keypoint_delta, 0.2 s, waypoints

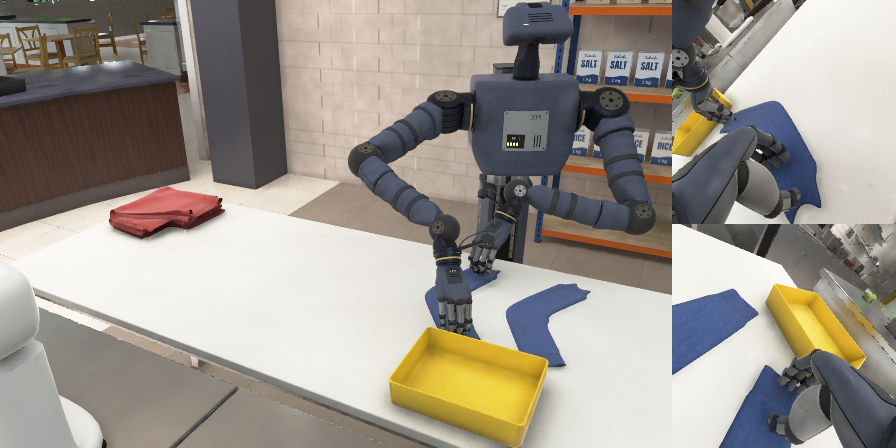R 259 759 1116, 1 100 -1, 7 -1 -100, 38, tips 15 20 124, 21 73 125, 4 73 125, -12 73 122, -28 76 109. L 380 759 1391, 0 100 0, 79 1 61, 37, tips 14 -21 125, 21 -73 126, 4 -73 125, -13 -74 121, -27 -75 109. Base. Camera 783, -1 41 91, 100 4 0

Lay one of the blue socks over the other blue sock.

R500508500500500497500501506t500500500i500499500m500500499r500500500l500500500 L500507500504500502496500497t500500500i500501500m500500500r500500500l500500500 B500500500
